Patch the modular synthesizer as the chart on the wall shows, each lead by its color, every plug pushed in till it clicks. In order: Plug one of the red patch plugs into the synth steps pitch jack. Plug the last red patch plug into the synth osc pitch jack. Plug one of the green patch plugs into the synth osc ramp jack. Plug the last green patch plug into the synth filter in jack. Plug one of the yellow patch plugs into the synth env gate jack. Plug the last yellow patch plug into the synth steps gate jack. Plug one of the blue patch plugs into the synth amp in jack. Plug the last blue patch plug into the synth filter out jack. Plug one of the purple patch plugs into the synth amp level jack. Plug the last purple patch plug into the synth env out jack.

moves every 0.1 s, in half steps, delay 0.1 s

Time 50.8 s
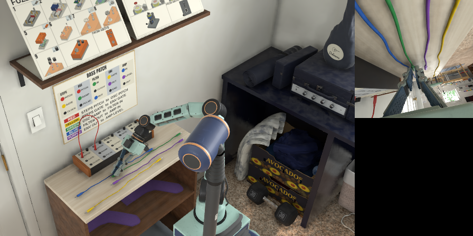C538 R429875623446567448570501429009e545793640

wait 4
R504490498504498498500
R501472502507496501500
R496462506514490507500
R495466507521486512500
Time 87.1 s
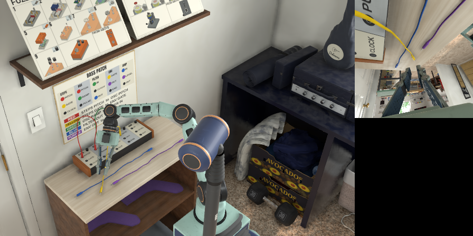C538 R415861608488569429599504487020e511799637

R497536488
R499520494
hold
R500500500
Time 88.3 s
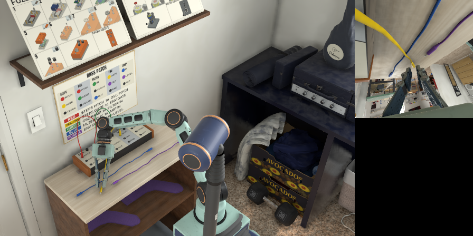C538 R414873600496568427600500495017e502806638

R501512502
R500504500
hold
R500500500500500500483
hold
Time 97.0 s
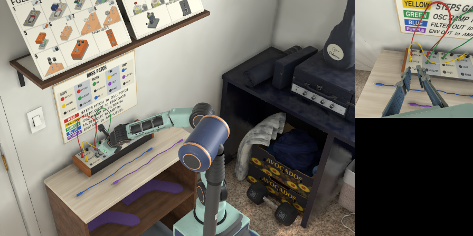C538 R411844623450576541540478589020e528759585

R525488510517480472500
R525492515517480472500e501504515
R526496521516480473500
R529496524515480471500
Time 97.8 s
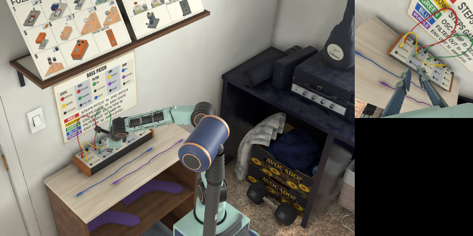C538 R423840630469582548496448585020e529760587

R536502529511480468500
R538504533511482468500
R541506534509484467500
R543506535509484467500
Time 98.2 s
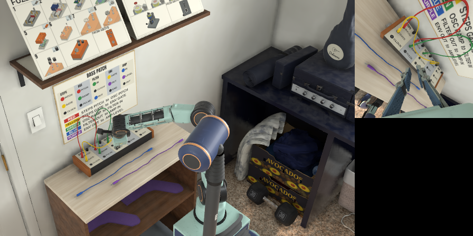C538 R431841636481583552471444578020e529761590

R544510537508486465500
R546514536507490463500e488512535
R544518537507492463500e483516539
R547520537507494463500e477518540
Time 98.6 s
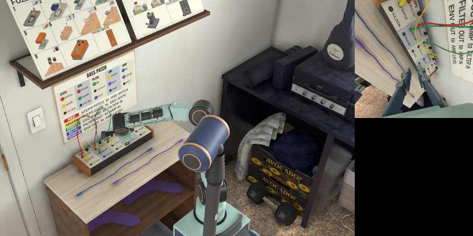C538 R440843644497583556449451571020e527762595

R544524537504498463500
R541528534502502462500
R535532532501504460500
R532534529499506461500
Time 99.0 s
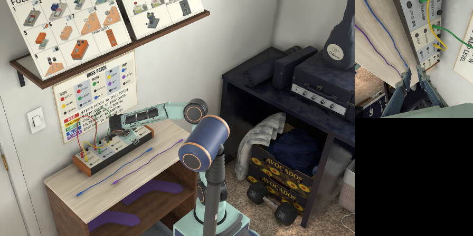C538 R450848652518579558436465568020e521767604

R526538527496510464500
R523542525493512466500
R519548522490510469500
R518548518490508474500
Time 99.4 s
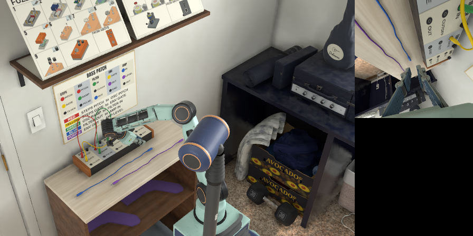C538 R456857658543573553433486573020e509777614

R513544514495506485500
R509540509
R506522504
R503506501500500500500
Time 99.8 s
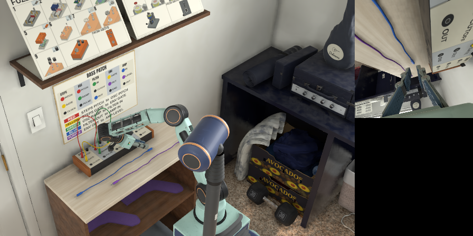C538 R459867661555569548436498577020e502785620

hold
hold
hold
R511504508500496500497e514498507
R521510516500492500500
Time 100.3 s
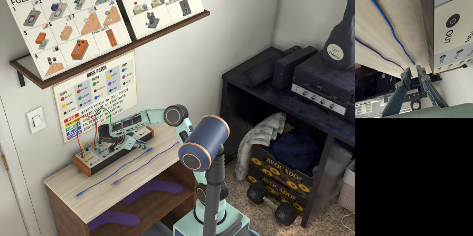C538 R460868662555569548436498577020e502786620

R524516517498488501500
R518522514498488501500
R511526508500492500500
R504524505
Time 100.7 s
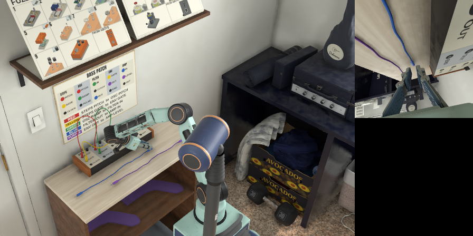C538 R464871665551569551430498572017e507784621

R503522501
R502520499
hold
R498502501
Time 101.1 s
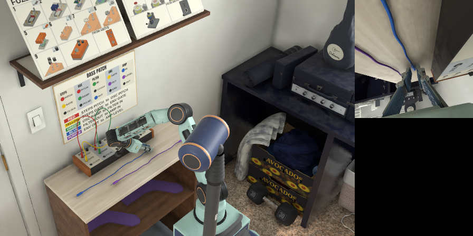C538 R465876665550569552429498571017e506785623

R498502501498500501483
hold
hold
hold
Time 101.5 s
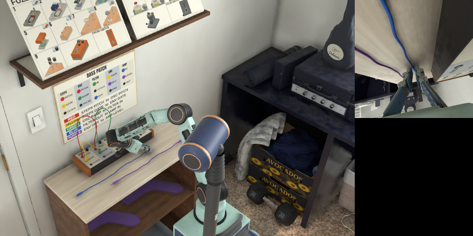C538 R465876665551569552429499571009e506785623

hold
hold
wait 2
R501482502501500502500
R504462503504502505500
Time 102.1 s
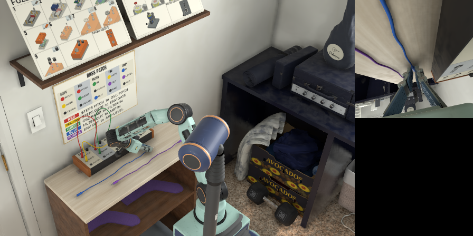C538 R465875666550569552429498571009e507785622

R506454504509510514500e526472485
R505460506512514521500e532472484
R505466506514518524500e533472482
R504468505514520529500
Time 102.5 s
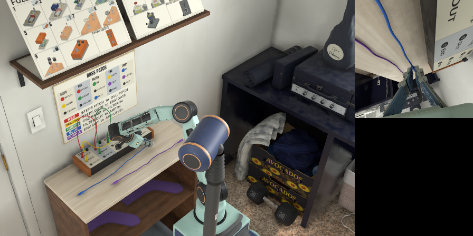C538 R466867667546571553436485575009e512780619

R503470507514520529500
R504472509513520527500
R504472509512520530500
R506472508510522531500
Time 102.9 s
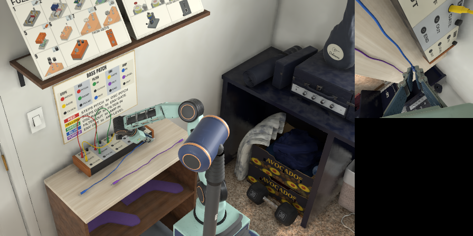C538 R466860668538575554453465581009e518774614

R506472508510522531500
R504474509509522529500
R504476509509522529500
R503476510509522529500
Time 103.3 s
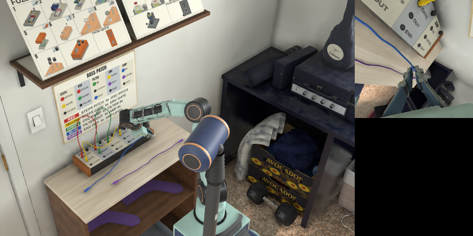C538 R468854670529579554480450584009e526767606

R501476511508522530500
R501478511507522528500
R502478513505522529500
R497480512506522531500e521488479
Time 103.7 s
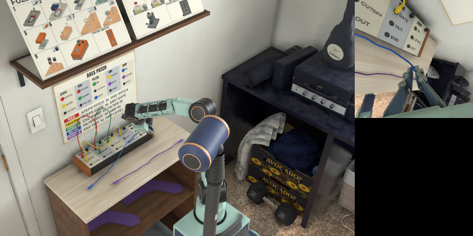C538 R468849672521581554502444583009e529765602

R496480515506522531500e520490482
R494484516506522531500
R493484517506520531500
R490486516504520531500
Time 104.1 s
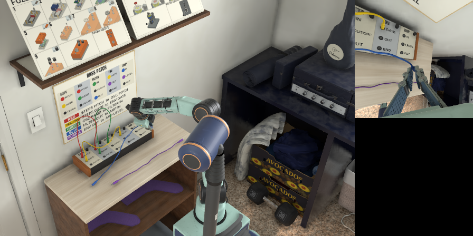C538 R467845676511583555529445578009e533762597

R484488519502520532500
R481492520503518534500
R477496522503516534500
R473496522503514534500
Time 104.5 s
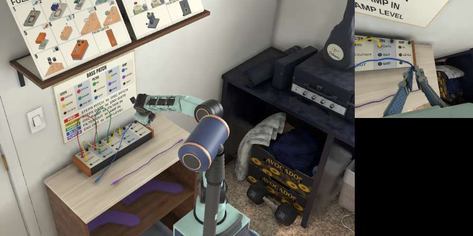C538 R463843680498583556552453571009e535761594

R469500524501512535500
R466506525500510538500
R464510526498506538500
R462514527498504538500
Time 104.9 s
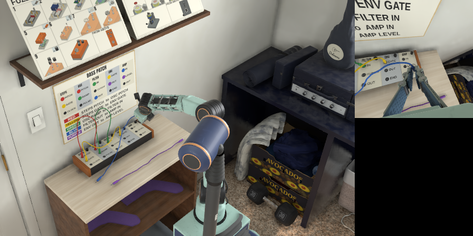C538 R456843685481580557569470566009e536761594

R463518524496500537500
R465522524493498537500e522512536
R467528524491498533500
R468534522491498527500
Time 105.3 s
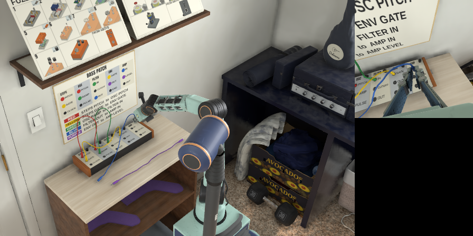C538 R449847691461575554575492566009e539763599

R473536513494498516500
R482534509
R490520503
hold
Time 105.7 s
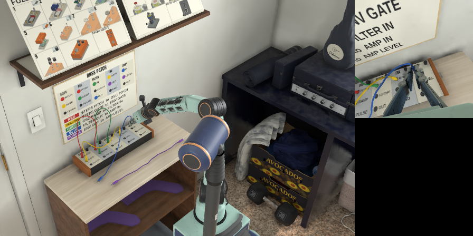C538 R444854694453572551574502567009e539766608

R502500499
hold
hold
hold
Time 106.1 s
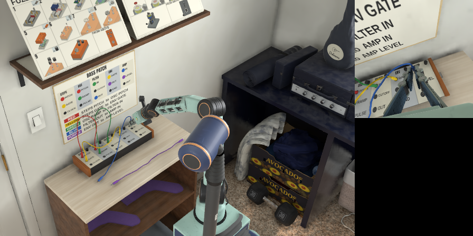C538 R444855694453572551574502567009e538766608

hold
R501506502
R503514501499500503500
R503514501
R500508500
R499508498
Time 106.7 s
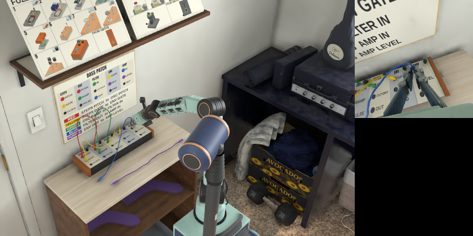C538 R444857694452572550574503567009e538767608

R500510500
R503510501
R500512500
R502516499499500498500
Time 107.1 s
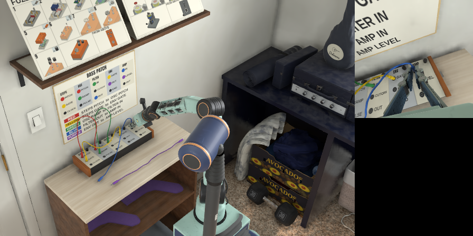C538 R444858694452572551574503567009e537767609

R502520499496500497500
R502522499
R502522499496500495500
R504524498
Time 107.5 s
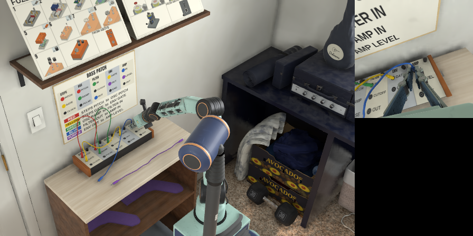C538 R444860694452572550574503567009e537767609

R504526500
hold
R503518501496502495500
hold
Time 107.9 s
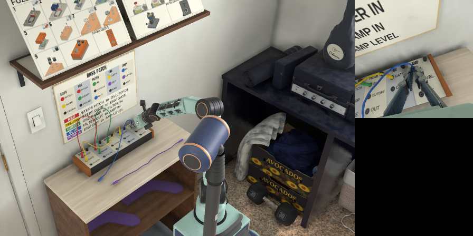C538 R444861694452572550574502567009e536767610

hold
hold
R502510499498500501500
R500502500501500502510
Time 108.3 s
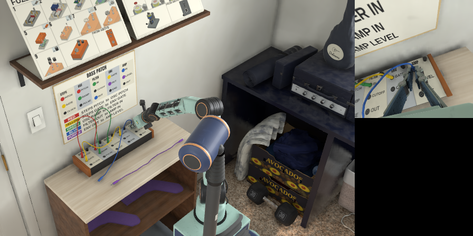C538 R444861694453573550574502567009e536768610

R500500500500500500508
R498498501500500500500
hold
R501496497
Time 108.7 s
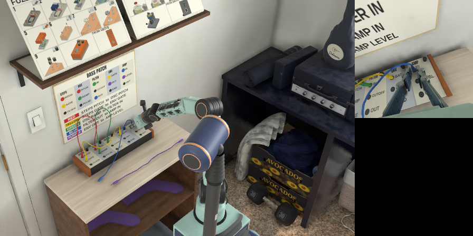C538 R444861694452572551574503567017e536767609

R511486490
R521472479
R530454466498502501500
R536444459493504503500
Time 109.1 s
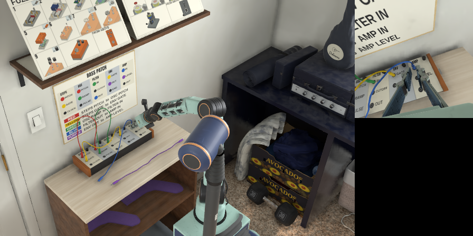C538 R447857690452572551574503567017e539765606

R532448460485508510500e557486466
R524458466476514514503e551494482
R513470472472518516500e538500491
R504476471472518516500
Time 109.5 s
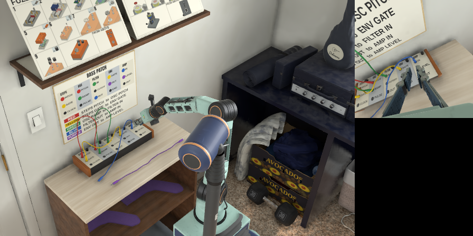C538 R453846683450574546579516559019e549762597

R500480473472518516500
R497482475471518514500
R492486475471520514500
R489490472470520512500
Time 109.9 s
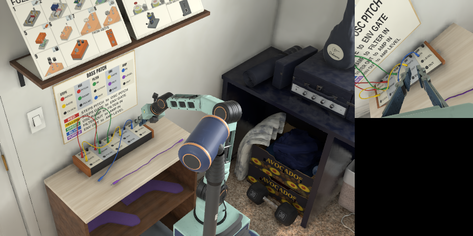C538 R453842677448577537583536542020e553762596

R484494470470520512500
R481496469469520510500
R479498466471520509500
R477498467471520509500
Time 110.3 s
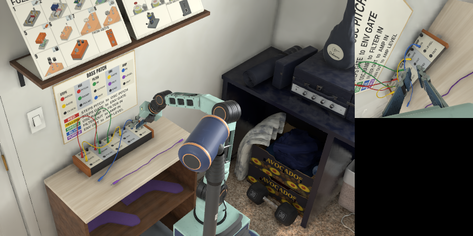C538 R450840670446580528584550519020e552762596

R476500463470520508500
R475502461470518508500
R471502458470518508500
R471502458469518506500
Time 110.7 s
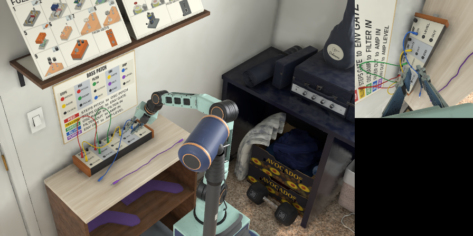C538 R445841662444581518582557495020e550762596

R470502457468518507500
R470506452467516505500e496506520
R470508452467516505500e494508525
R467510449466514503500e492510526
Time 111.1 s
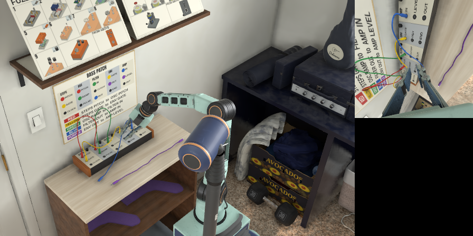C538 R438841652443582505577556470020e548762598

R467512449466512503500
R467514449466510503500
R468518451465506501500
R466522452464502499500
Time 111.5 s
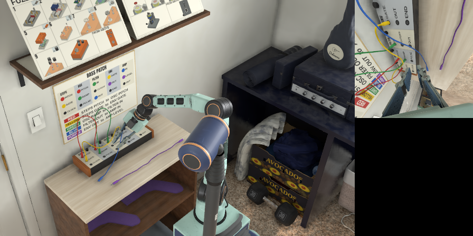C538 R430845640441579487572546448020e545766607

R467526454462500498500
R470526457463498498500
R472530460464496495500
R473532466465494492500
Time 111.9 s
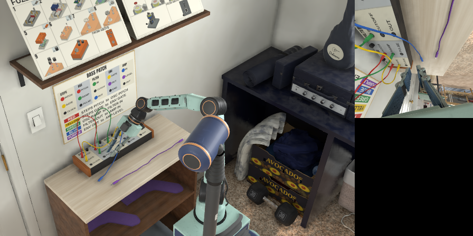C538 R424850631442575467574531440020e541771617

R475536472464492490500
R479538475468490489500
R481542478472490489500e458562556
R482546482477492489500
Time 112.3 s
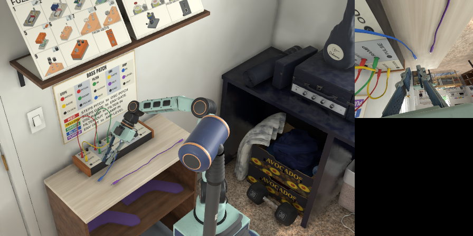C538 R418860625452567443580507440020e530787634

R488544488488496493500
R492536488
R498520492
hold
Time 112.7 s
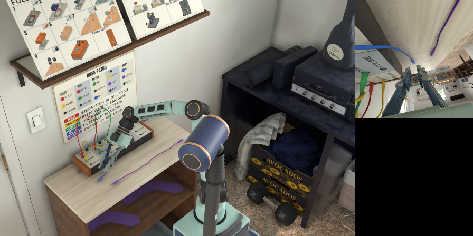C538 R416867622456565439581500442020e526792637

hold
hold
hold
R491504491500496500497
R483508479500492500500
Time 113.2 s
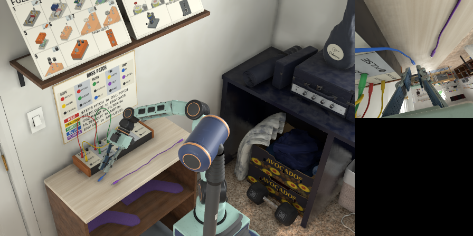C538 R416867622455565439581501442020e525793638

R482516477500488500500
R487522482500486500500
R490526489
R495524494
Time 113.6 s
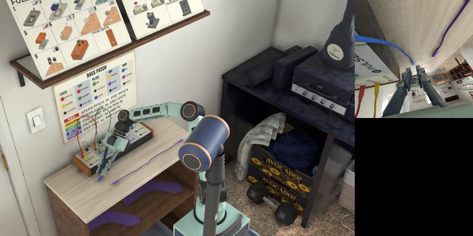C538 R412871618461565435586500449017e519797639

R499522498500500500500
R500518500
R500510500
hold
